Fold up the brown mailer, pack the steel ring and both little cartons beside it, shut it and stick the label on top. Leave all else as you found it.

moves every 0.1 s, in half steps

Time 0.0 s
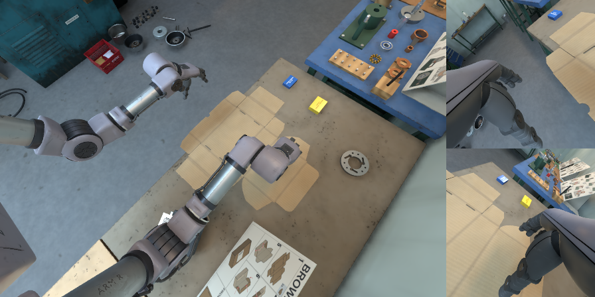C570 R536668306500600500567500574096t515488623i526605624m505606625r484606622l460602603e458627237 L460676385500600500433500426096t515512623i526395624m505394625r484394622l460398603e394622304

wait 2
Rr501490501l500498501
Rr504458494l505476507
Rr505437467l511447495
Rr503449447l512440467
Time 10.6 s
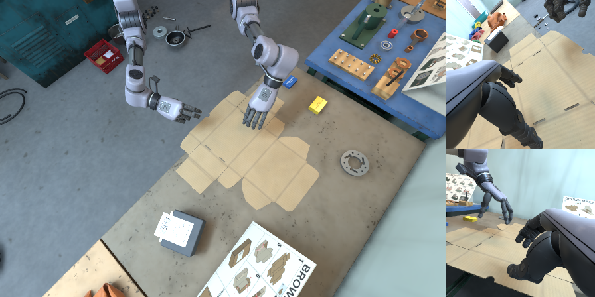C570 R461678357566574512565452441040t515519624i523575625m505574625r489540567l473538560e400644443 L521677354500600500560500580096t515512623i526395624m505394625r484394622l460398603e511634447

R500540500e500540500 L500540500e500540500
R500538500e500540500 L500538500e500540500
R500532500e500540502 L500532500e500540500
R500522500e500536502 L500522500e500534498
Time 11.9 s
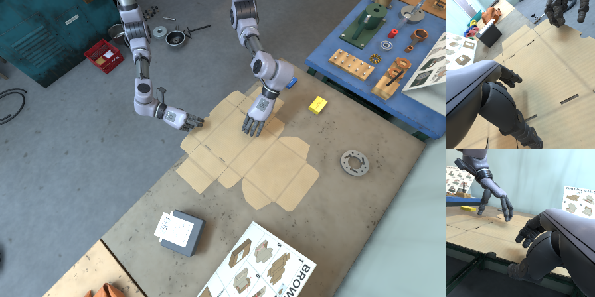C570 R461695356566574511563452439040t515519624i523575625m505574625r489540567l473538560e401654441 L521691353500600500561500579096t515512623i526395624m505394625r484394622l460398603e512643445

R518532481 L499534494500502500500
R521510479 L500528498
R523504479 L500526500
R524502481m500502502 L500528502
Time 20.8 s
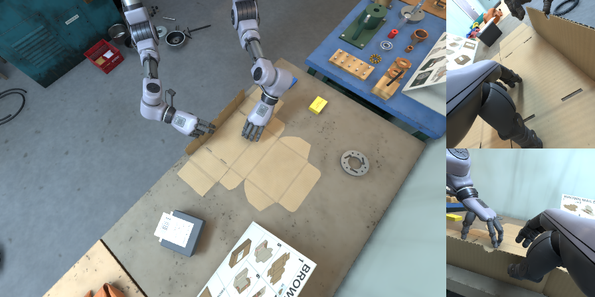C570 R475680342566575507562451439040t515519625i523575625m505575626r489540567l473538560e412649431 L521696350499600496561503579096t515513622i526395624m505393625r484394622l460398603e512643445

Lt497494501
hold
Lm500510502
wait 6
Lm500511504
hold
hold
Lm500511503
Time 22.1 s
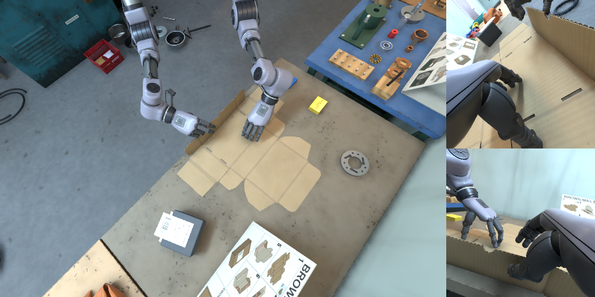C570 R475680342566575507562451439040t515519625i523575625m505575626r489540567l473538560e412648431 L521696350499600496561504579096t515513622i526395624m505393625r484394622l460398603e512643445

hold
hold
hold
hold
hold
Lt498495501
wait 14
Lt497494501
hold
hold
hold
Lm500511502
hold
hold
hold
hold
Lm500511503
hold
hold
hold
hold
hold
hold
hold
Lm500511504
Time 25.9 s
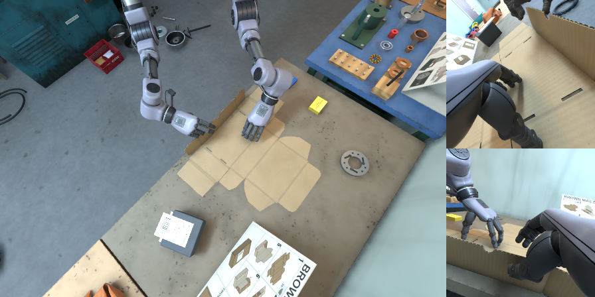C570 R475680342566575507562451439040t515519625i523575625m505575626r489540567l473538560e412648431 L521696350499600497562503579096t515513622i526395624m505393625r484394622l460398603e512643445

hold
hold
Lm500512503
hold
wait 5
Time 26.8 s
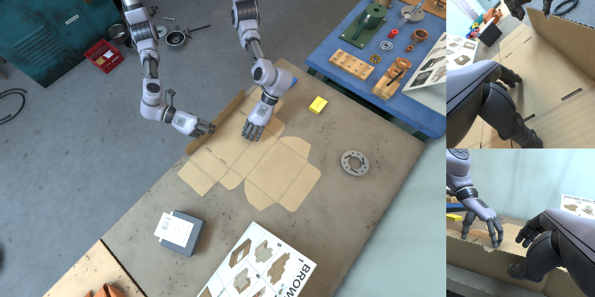C570 R475680342566575507562451439040t515519625i523575625m505575626r489540567l473538560e412648431 L521696350499600496562504579096t515512623i526395624m505393625r484394622l460398603e512643445

R501504506505496505500t500504500i500497500m500496500 L498518512508500497500
R505506507508492513500t500506500i500495500m500494500 L499500510508498497500
R507506509508492515500m500494500 L499484506508496499500t498497500
R507506509508492515500t500505500i500495500m500494500 L503470504t501501500m500509501
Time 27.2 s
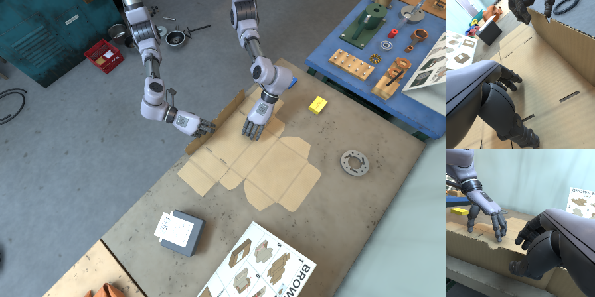C570 R475681344559580514569459440030t515525625i523570625m505569626r489540567l473538560e414647429 L521694351499600499560501580093t512507623i526395624m505404628r484394622l460398603e512643445

R507506505508490515500t500505500i500495500m500494500 L502458500t502504500m500496499
R508504503508490517500t500505500i500495500m500494500 L500456498t503504500m500490498
R509504505508490517500t500505500i500495500m500494500 L498458498m500490498
R509506507508490515500t500505500i500495500m500494500 L500460500t501501500m500494498
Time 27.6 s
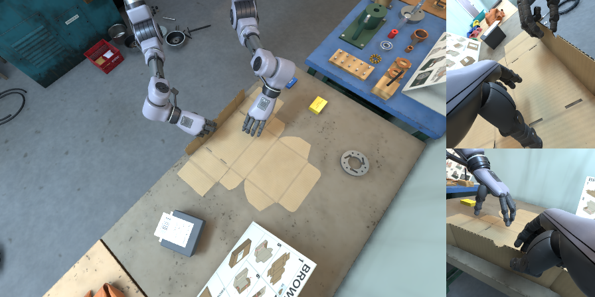C570 R477682345548585523578472444017t515531625i522564625m505561626r489540567l473538560e418644425 L521684351500600500560500580096t515512623i526395624m505395626r484394622l460398603e511642444

R507506505508490515500t500505500i500495500m500494500 L500460500
R507506505508492515500t500506500i500495500m500494500 L500458500
R509506505508492515500t500506500i500495500m500494500 L500460500
R507506507508490515500t500506500i500495500m500494500 L500464500
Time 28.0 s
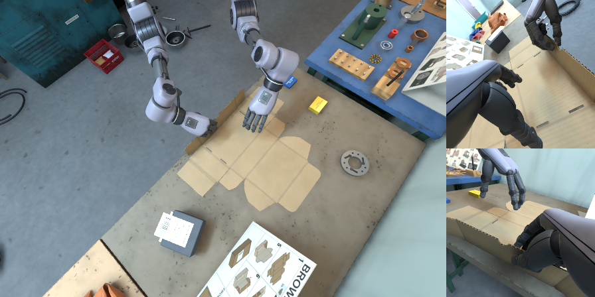C570 R478684347536588531584484448003t515537625i521558625m505554626r489540567l473538560e422640421 L521675351500600500560500580096t515512623i526395624m505394625r484394622l460398603e511641443

R504504503503494510500t500506500i499495500m500495499 L500478500
Rt500501499i499495500m500498499
Rt501510497i500497499m500495498r500500499l500500499
Rt503525490i499490496m500488494r500500497l500500498
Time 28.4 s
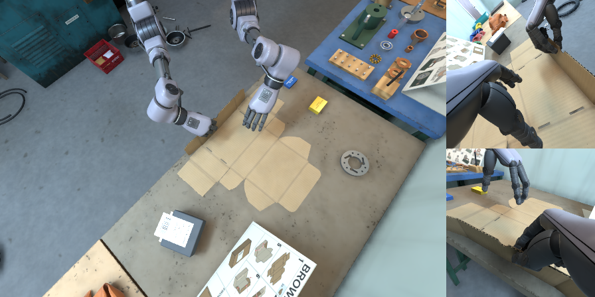C570 R478684347533589533585487449000t515539625i521554626m505552626r489540566l473538559e424638420 L521673351500600500560500580096t515512623i526395624m505394625r484394622l460398603e511641442

Rt505538481i499484492m500482490l500500497
Rt506540477i498481490m500480487r500500497
Rt506540477m500479487r500500497l500500498
Rr500500497l500500498
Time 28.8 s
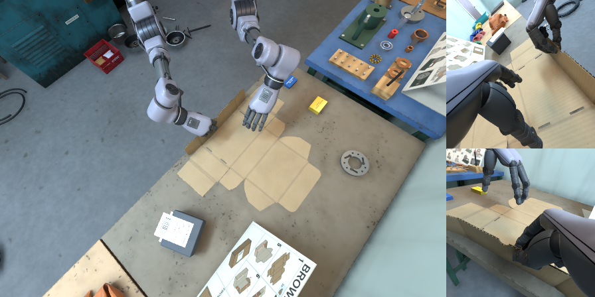C570 R478684347533589532585487449000t515541624i521554625m505552626r489540563l473538557e424638420 L521673351500600500560500580096t515512623i526395624m505394625r484394622l460398603e511641442

Rr500500497l500500498
Rr500500497l500500498
R500500498
R502500498r500501497l500501498
hold
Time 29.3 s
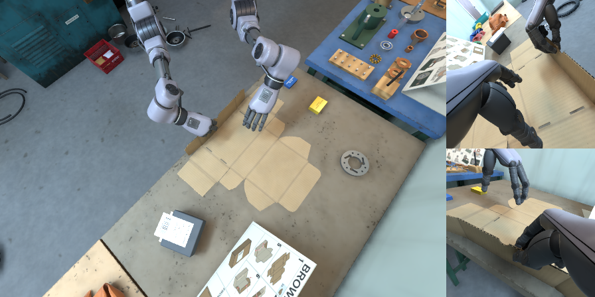C570 R478684347533589532585487449000t515541625i521554625m505551626r488541558l473538554e424638420 L521673351500600500560500580096t515512623i526395624m505394625r484394622l460398603e511641442

hold
R500500500r500501499l500501498
hold
Lt505497501i500497499
Lt534476502i501487494m500492499r500497499
Lt557446489i502478488m500480496r499488496l499496497
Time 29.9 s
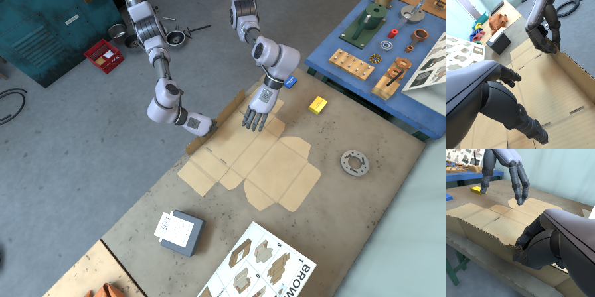C570 R478684347533589532585487449000t515541625i521554625m505551626r488542556l472539551e424638420 L521673351500600500560500580096t525507625i526390623m505392625r484393622l460398603e511641442

Lt553420469i504466475m500462484r498475488l498492495
Lt516412454i503475480m500464480r497472484l497485488
Lt487436462i502488488m500480486r498481487l496483485
Li500497496m500490491r499490491l498489490
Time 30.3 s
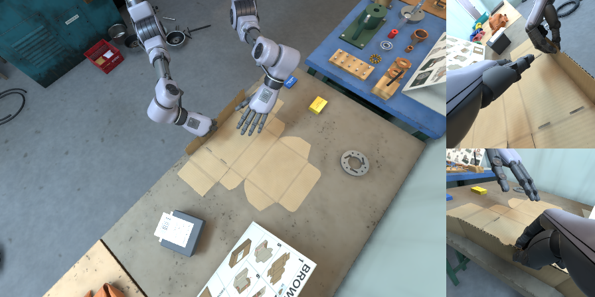C570 R478684347533589532585487449000t515541625i521554625m505551626r488542556l472539551e424638420 L521673351500600500560500580034t568405578i530360600m505351606r481362605l457383591e511641442

Lt487490496i500501500m500497497
Lt494502506i499507507m500519513r501508506l500500499
Lt491511514i498517514m500577520r505549520l505523514
Lt483516516i497522517m500606482r508593497l514565509
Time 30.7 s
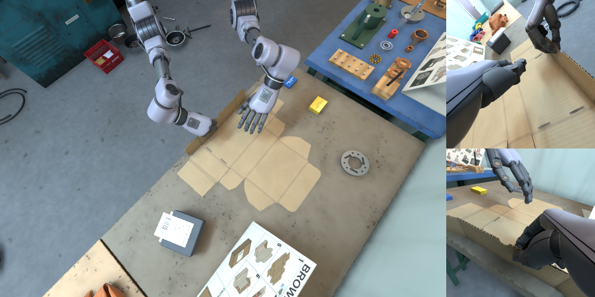C570 R478684347533589532585487449000t515541625i521554625m505551626r488542556l472539551e424638420 L521673351500600500560500580006t555407586i529371610m505400626r484392620l459395599e511641442

Lt477515512i497522514m500583445r507589451l516579475
Lt483510505m500535443r503550439l511556454
Lt490505500i499508504r500509459
Lt497505501m500500492
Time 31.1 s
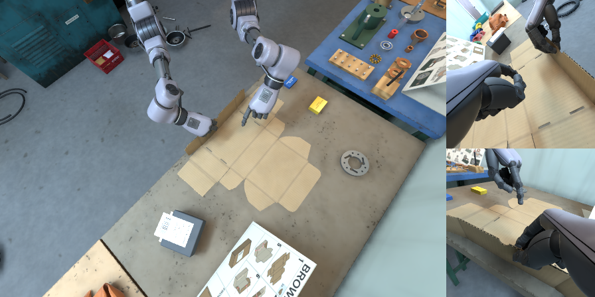C570 R478684347533589532585487449000t515541625i521554625m505551626r488542556l472539551e424638420 L521673351500600500560500580000t534419593i527389621m505460565r489463561l473465559e511641442

Lt498503501r500499496l500500495
Li501487493m500500499l500500497
Li502485492
Li502486492
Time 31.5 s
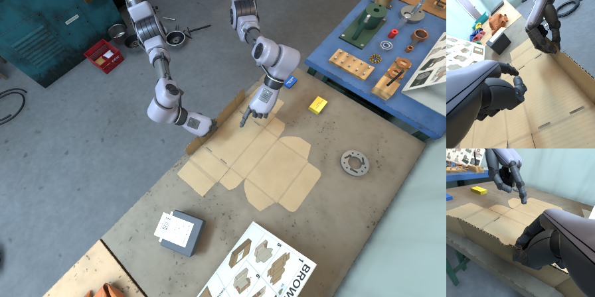C570 R478684347533589532585487449000t515541625i521554625m505551626r488542556l472539551e424638420 L521673351500600500560500580000t533422595i528379616m505460564r489462559l473465556e511641442

Li501488491
Li501489491
Li501489491
Li501489490
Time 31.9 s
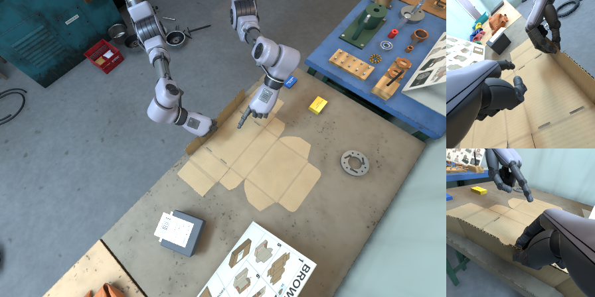C570 R478684347533589532585487449000t515541625i521554625m505551626r488542556l472539551e424638420 L521673351500600500560500580000t533422595i530363604m505460564r489462559l473465556e511641442

Li501492492
Li501495494
Li500497496
Li500498497
Li500497496
hold
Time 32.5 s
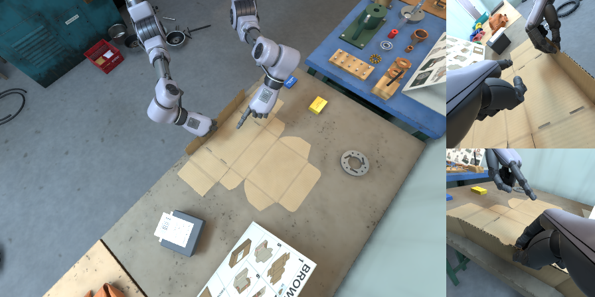C570 R478684347533589532585487449000t515541625i521554625m505551626r488542556l472539551e424638420 L521673351500600500560500580000t533422595i530357597m505460564r489462559l473465556e511641442

L511500519502500498500
L529498553503502496500
L543498579505504495500
L546500585507504495500
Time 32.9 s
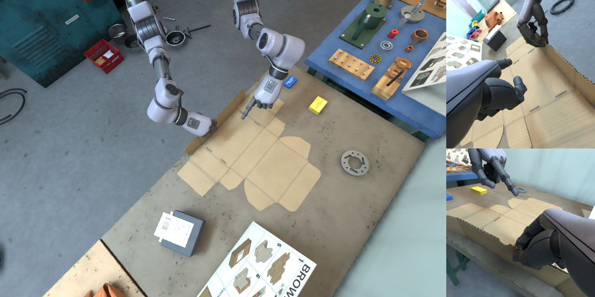C570 R478684347533589532585487449000t515541625i521554625m505551626r488542556l472539551e424638420 L528673363503600502561496579000t533422595i530356596m505460564r489462559l473465556e514646449

L543498583509504495500
L543498583509504495500
L546498587507504495500
L546498585507504495500
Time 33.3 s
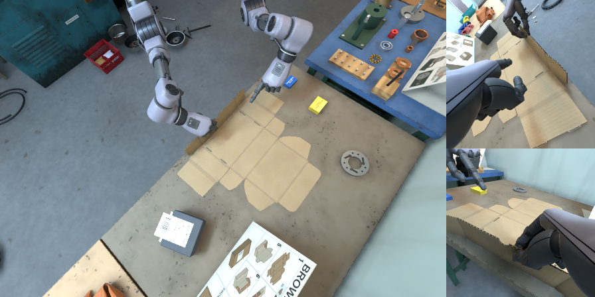C570 R478684347533589532585487449000t515541625i521554625m505551626r488542556l472539551e424638420 L536672379507600507563491577000t533422595i530356596m505460564r489462559l473465556e523651462

L539498584509504495500
L529500579508502497500
L497504571506502497500
L455508558
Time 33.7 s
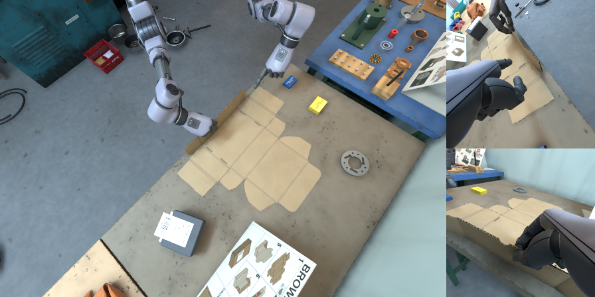C570 R479684347533588532585487449000t515541625i521554625m505551626r488542556l472539551e424638420 L540672398511599511564484575000t533422595i530356596m505460564r489462559l473465556e531654476

L422512547
L413512544
R500508500 L434508537
R500520500 L468504518
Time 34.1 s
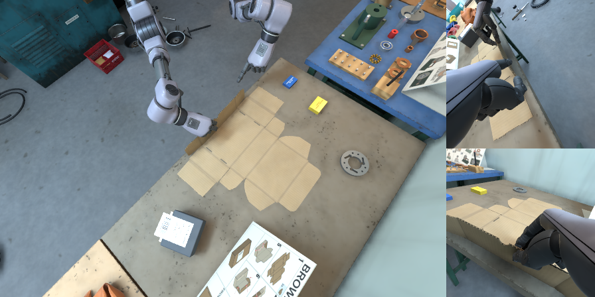C570 R478684347533589532585487449000t515541624i521554625m505551626r488542556l472539551e424637419 L525675406510599511564485575000t533422595i530356596m505460564r489462559l473465556e511659482

R502526500504500503500
R502526500510500511500
R500526502512500517500
R499526506515498518500
